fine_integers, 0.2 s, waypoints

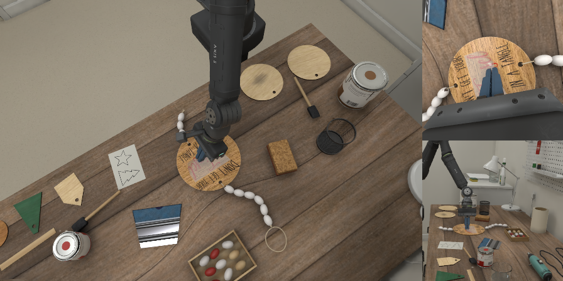R 382 -369 21, 0 -39 -92, -100 0 0, 2. Camera 637 -449 811, -33 16 -93, 54 84 -5
38207,-36859,2126,19999,-20008,4078,157

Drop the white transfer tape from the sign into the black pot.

38231,-37004,2625,19966,-19954,4161,440
